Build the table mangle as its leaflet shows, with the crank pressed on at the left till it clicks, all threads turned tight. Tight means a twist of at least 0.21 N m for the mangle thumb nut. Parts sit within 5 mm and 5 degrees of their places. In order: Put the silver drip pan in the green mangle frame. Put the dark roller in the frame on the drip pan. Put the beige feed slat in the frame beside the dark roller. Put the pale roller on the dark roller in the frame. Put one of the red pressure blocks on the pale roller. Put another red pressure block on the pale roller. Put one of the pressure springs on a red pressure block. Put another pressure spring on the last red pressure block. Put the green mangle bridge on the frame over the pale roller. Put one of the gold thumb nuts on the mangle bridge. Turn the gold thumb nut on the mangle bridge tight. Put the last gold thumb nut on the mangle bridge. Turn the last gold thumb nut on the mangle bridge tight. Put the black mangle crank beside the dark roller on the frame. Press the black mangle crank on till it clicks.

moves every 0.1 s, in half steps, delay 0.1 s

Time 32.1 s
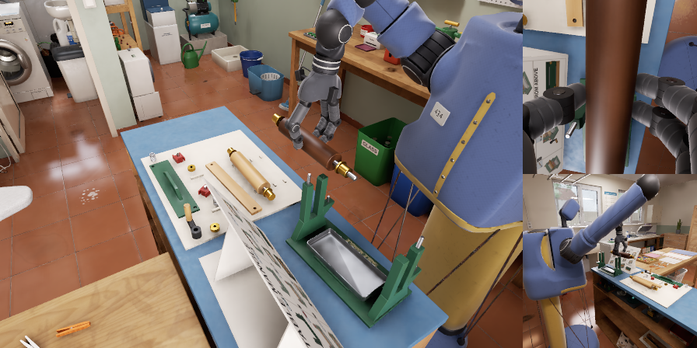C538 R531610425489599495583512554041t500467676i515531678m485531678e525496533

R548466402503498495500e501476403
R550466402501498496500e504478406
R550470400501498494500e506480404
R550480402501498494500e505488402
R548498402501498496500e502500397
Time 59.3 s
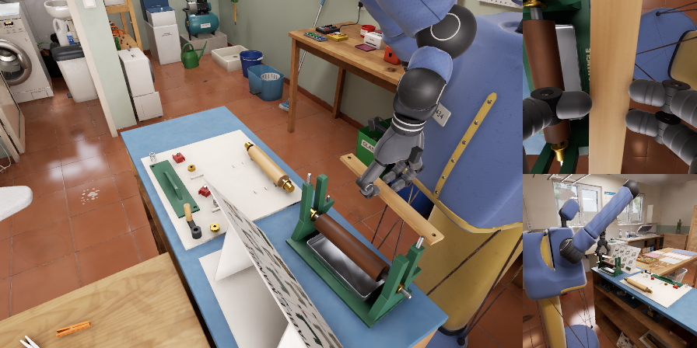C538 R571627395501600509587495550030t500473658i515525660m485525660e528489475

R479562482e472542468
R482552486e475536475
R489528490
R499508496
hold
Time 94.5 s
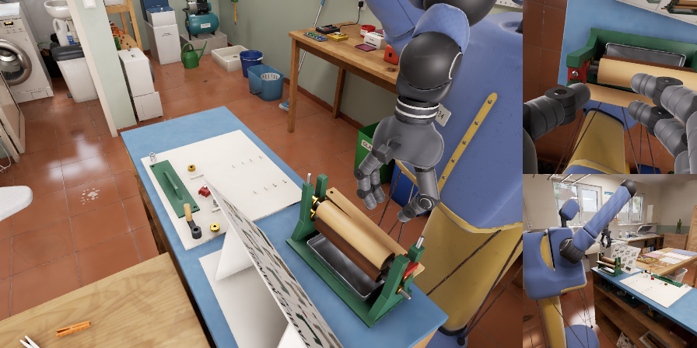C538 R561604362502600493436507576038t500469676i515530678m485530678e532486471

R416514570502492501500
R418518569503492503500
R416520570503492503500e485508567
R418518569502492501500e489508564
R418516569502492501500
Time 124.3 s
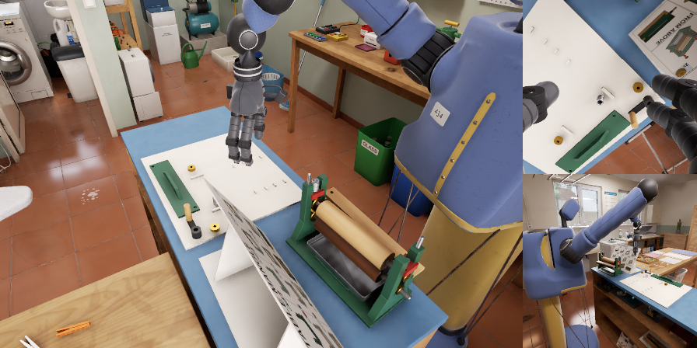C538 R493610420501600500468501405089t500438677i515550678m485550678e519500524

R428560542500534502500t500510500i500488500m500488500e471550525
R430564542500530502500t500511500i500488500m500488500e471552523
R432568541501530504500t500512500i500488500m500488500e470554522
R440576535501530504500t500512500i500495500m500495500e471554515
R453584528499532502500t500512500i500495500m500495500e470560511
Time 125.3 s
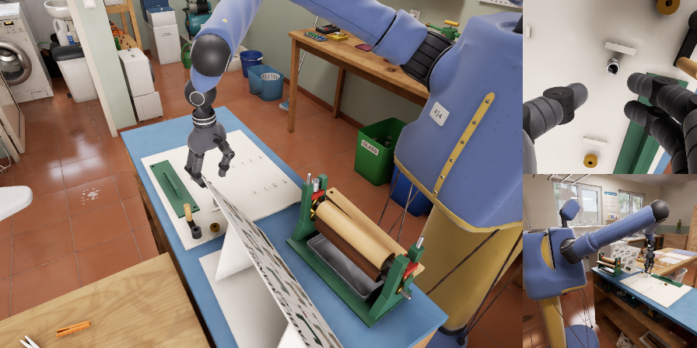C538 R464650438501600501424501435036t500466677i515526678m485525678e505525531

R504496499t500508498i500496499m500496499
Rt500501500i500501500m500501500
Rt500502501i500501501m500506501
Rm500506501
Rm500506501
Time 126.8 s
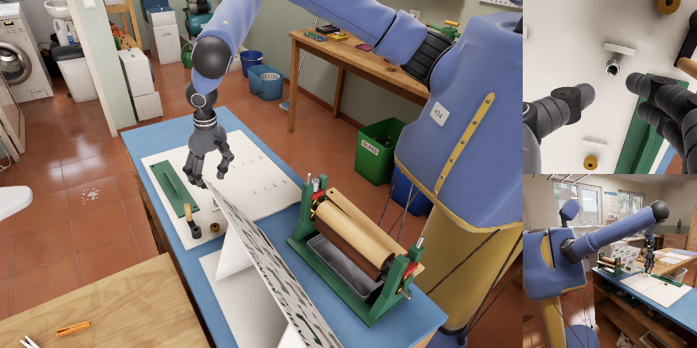C538 R464650438500600500424501435036t500474677i515525678m485540678e505525531

R503536495
R503548495e484530494
R501546496498500500500e486526495
R503542497
R504536499
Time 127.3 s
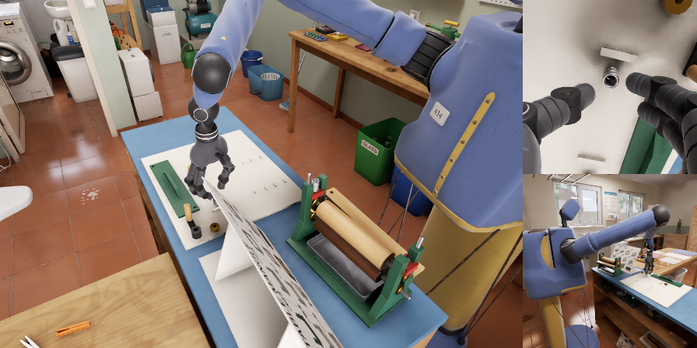C538 R464660437500600500424500435036t500474677i515525678m485540678e503530530

R504526499
R501518498
R501508498
hold
hold
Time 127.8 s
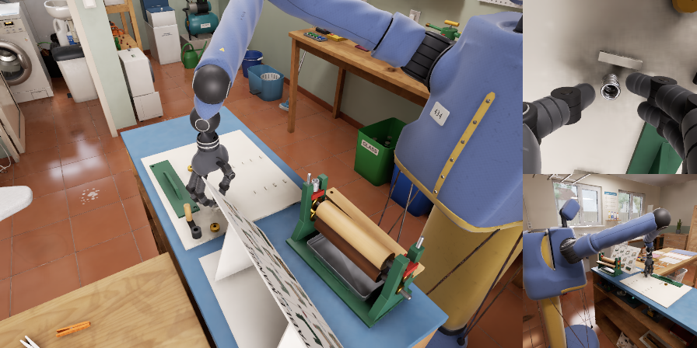C538 R464666437500600500424500435036t500474677i515525678m485540678e501534529

hold
Rt500504501i500497501
hold
Rt500505501i500497501
Rt500507499i500495500
Ri500495499
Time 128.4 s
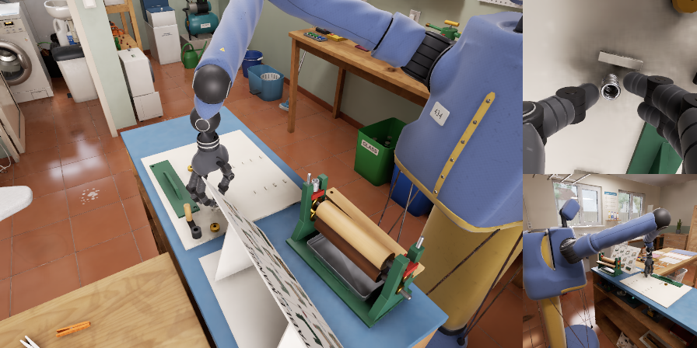C538 R464666437500600500424500435030t500479678i515522679m485540678e501534530

Ri500494499
Rt500503500i500494499
Rt500504499
Rt500506499i500494498
Rt500507498i500493498
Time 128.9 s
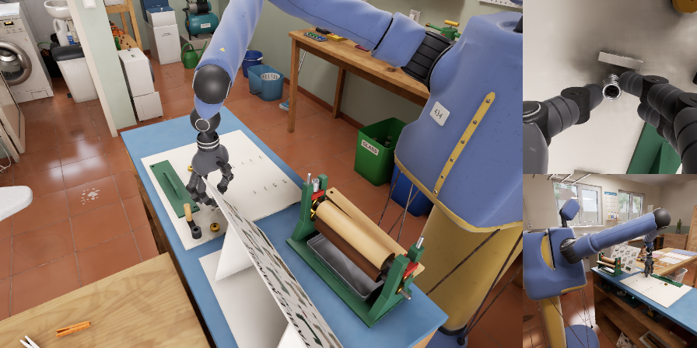C538 R464666437500600500424500435024t500483677i515518679m485540678e501534530

Rt500508497i500492497
hold
R504494499
R504480499
R502460500
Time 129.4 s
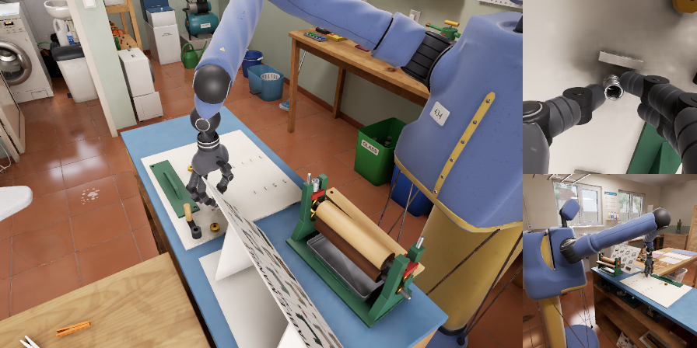C538 R464666437500600500424500435022t500485677i515519679m485540678e501534530

R503434497500496502500e515466503
R507416496500494502500e521454501
R519402485502488500500e524446496
R533400474502480500500e524446488
R551410457502476500500e522448478
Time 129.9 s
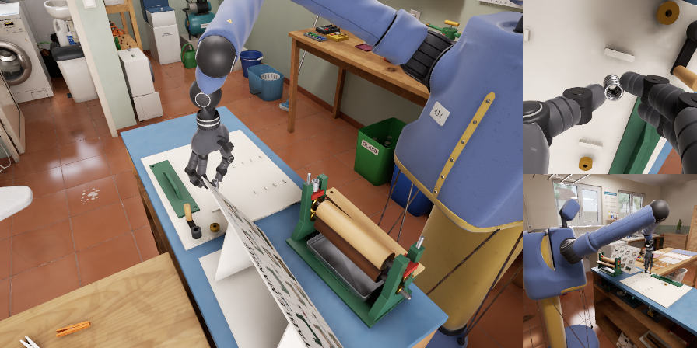C538 R466646435499600500428499430022t500485676i515519679m485540678e506524531

R565426447502478500500e518454473
R574440441500478498500e514460466
R581450435500478498500e511466460
R583458433500480498500e510472454
R587466432501480498500e507476451
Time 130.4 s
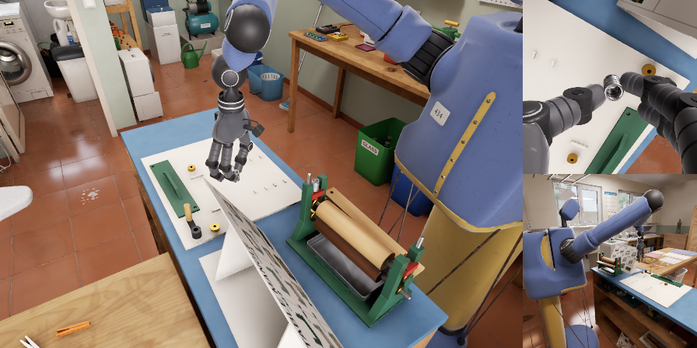C538 R484630421499600500444499417022t500485676i515519679m485540678e511511524

R587468432500478500500e508476449
R588468430500478500500e508476447
R588468430500476498500e509476444
R586470430500476498500e511478442
R585470432500476498500e513478441
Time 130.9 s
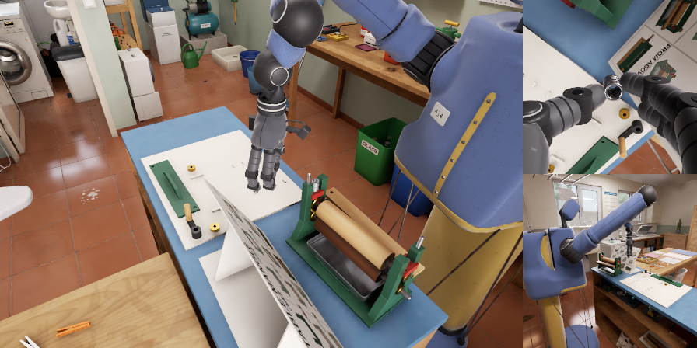C538 R507622403499600500462499407022t500485676i515519679m485540678e514503509

R587470432500476498500e514478439
R586468430500476498500e518478436
R586470430500476498500e519480434
R586470430500476500500e521480433
R586468430500478500500e523480433
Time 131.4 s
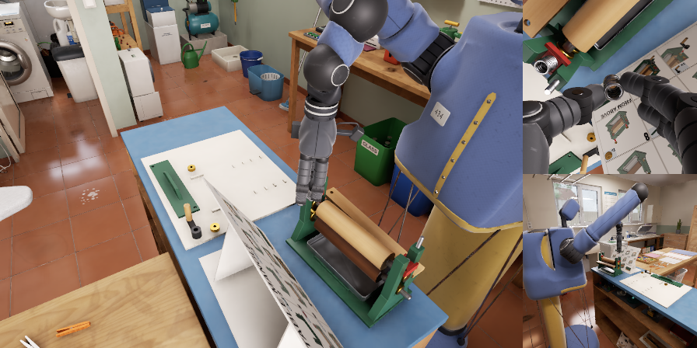C538 R529614385499600500483500401022t500485676i515519679m485540678e520495492

R588470431500478498500e527480434
R587470432500478498500
R587470432500478498500
R586470430500480498500e535484430
R586476430500482500500e538484427
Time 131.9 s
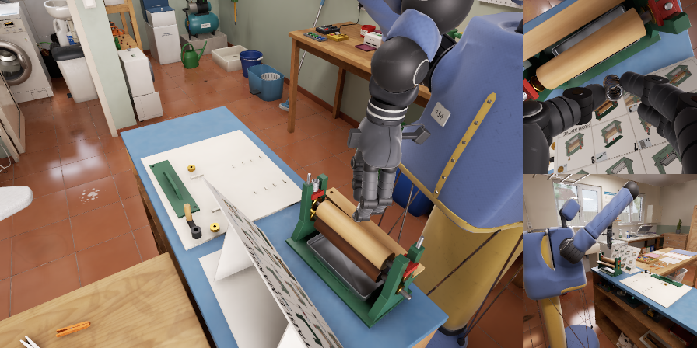C538 R552606367499600500504500400022t500485676i515519679m485540678e528489473

R586486430500482500500e536490426
R578514438500478498500e523506426
R564542450500478498500
R538558470500484498500
R514556488498492500500
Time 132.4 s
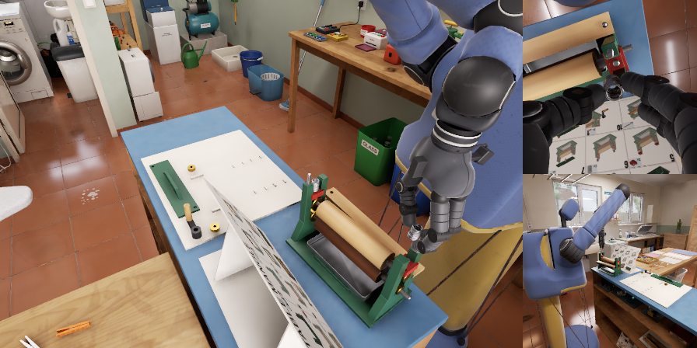C538 R571610351499600501522501402022t500485676i515519679m485540678e537488453

R502534501
hold
R502498501
hold
hold
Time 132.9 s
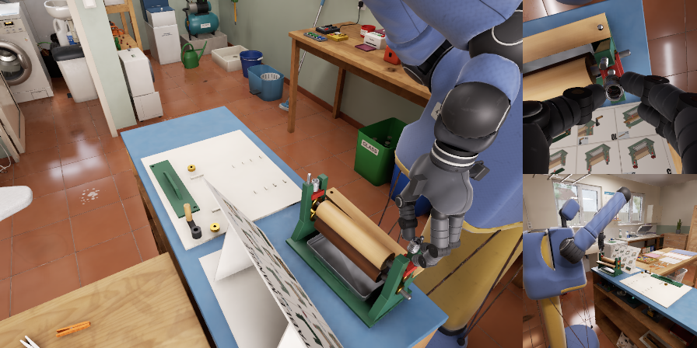C538 R571616351499600500523500403022t500485676i515519679m485540678e535492449

hold
hold
R500498500
hold
hold
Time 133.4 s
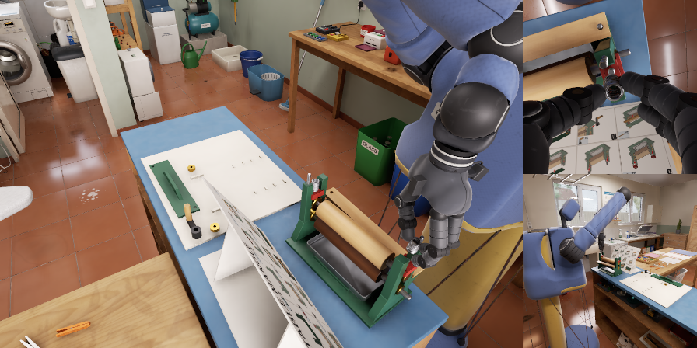C538 R571616351499600500523500403022t500485676i515519679m485540678e535492449

hold
R505502503493500496500
R505508505486500493500
R502512508486500493500e460524540
R501516506491500496500e473518523
R504520501e481518507
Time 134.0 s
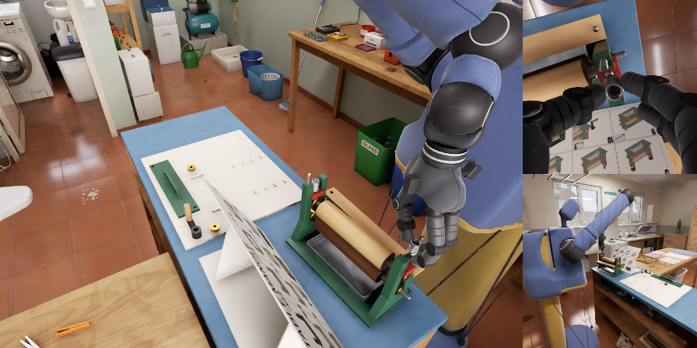C538 R571618352503600493523492403022t500485676i515519679m485540678e529495454

R506524499e485518497
R503524497e490516494
R501520498e490514494
R502518500e490514494
R502514500e491512496
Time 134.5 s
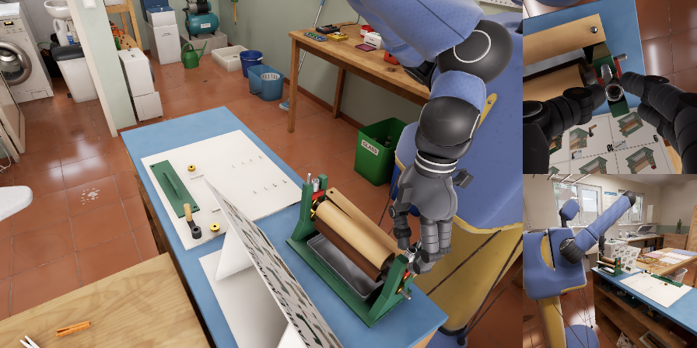C538 R571624352504600491523490403022t500485676i515519679m485540678e526499454

R504508499e494508499
R504502499e496504501
Re497502503
hold
hold
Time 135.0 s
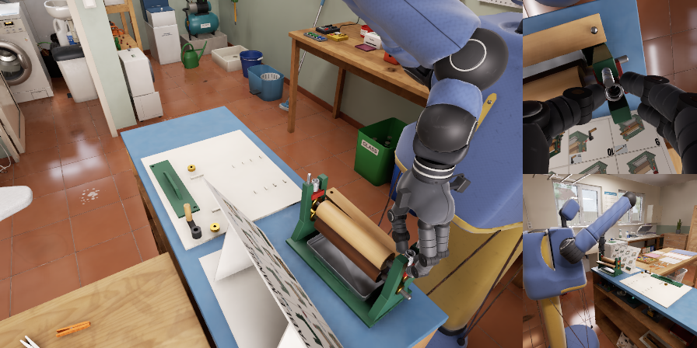C538 R571626352504600491523490403022t500485676i515519679m485540678e525500453

hold
Rt500496499i500504500
Ri500503499
Ri500503499
Rt500495499i500504500
Rt500493501i500503500
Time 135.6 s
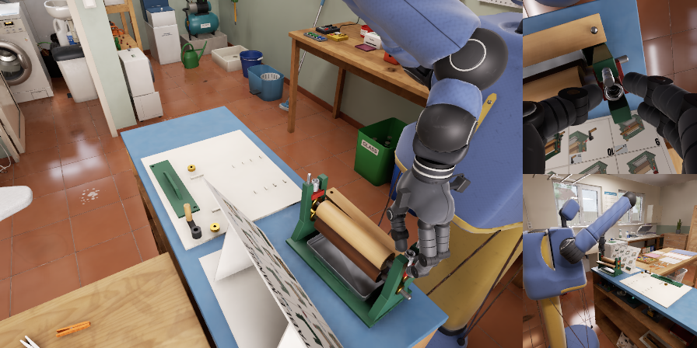C538 R571626352504600491523490403027t500481675i515522678m485540678e525501453

hold
Rt500496501
hold
hold
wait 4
R504480499
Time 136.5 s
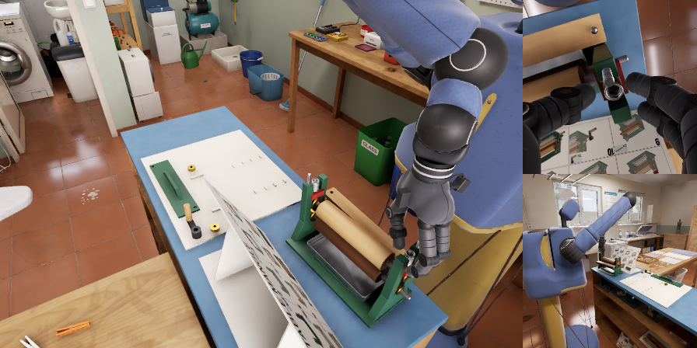C538 R571626352504600491523490403035t500474676i515524679m485540678e525500453

R503458497
R499432494502500501500e522464515
R491416490507500502500e537452510
R479408480509500504500e549446499
R471410472511500504500e557450488
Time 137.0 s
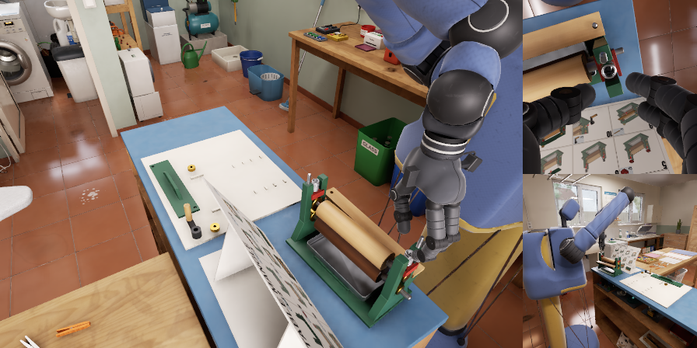C538 R570611351502600493523493403035t500474676i515524679m485540678e530493456

R471422472511500504500e554458483
R478440478509500502500e543468483
R489468488
R497488497
hold
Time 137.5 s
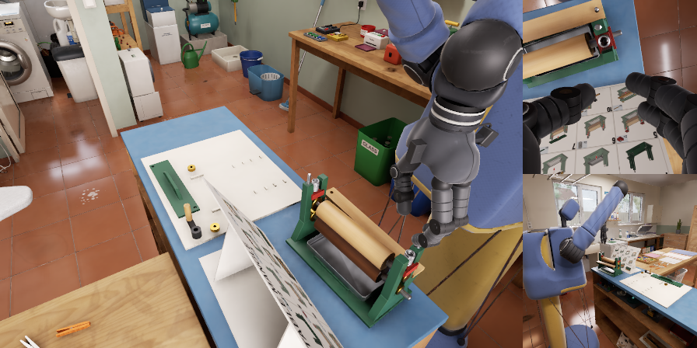C538 R563596346501600500524500403035t500474676i515525679m485540678e542483453

hold
Rt500499501i500501500m500501500
Rt500484505i500515504m500512503
Rt500456506i500544505m500528504
Rt500440500i500551502m500545500
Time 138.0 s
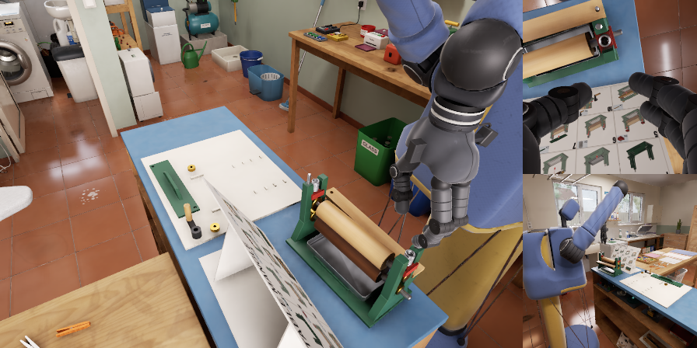C538 R563596346501600500524500403042t500471678i515528680m485543679e542483453

Rt500452495i500542498m500534498
Rt500476495i500528494
Rt500491497i500516495m500509497
Rt500495498m500506498
hold
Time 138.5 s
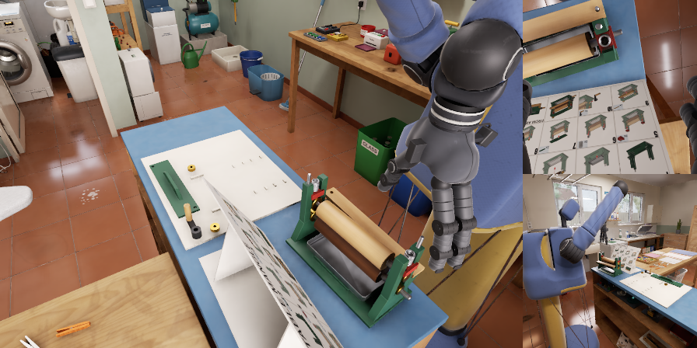C538 R563596346501600500524500403152t500410678i515588679m485588679e542483453

R502494500t500503499i500497499m500496499
R500474500500504502500t500512500i500488500m500488500
R495450505500510502500t500512500m500488500
R477432522500516500500t500511500i500489500m500488500
R454430540500520500500t500508500i500489500m500488500e505474556
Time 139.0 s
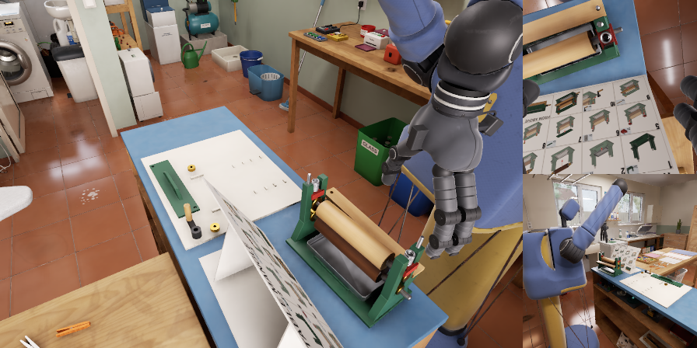C538 R562589347500600500519500402136t500420677i515578678m485578678e544481455

R433446555500520500500t500506500i500489500m500488500e495482565
R423470564500520500500t500506500i500489500m500488500e483492566
R417492567502518500500t500506500i500489500m500488500e475504566
R417502567502518501500t500507500i500489500m500488500e472508562
R419510567502518501500t500508499i500489500m500488500e471512560
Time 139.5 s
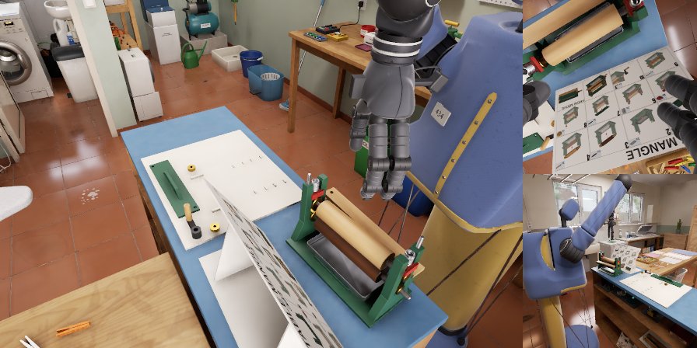C538 R542580363501600500501500400107t500430677i515561678m485559678e541478472

R419512567500518502500t500509499i500489500m500488500e471512560
R421514564500518502500t500509500i500489500m500488500e473516558
R421514564500520502500t500509500i500488500m500488500e490504554
R419518565502520501500t500510500i500488500m500488500e504494550
R419518567502520501500t500510500i500488500m500488500e495500548
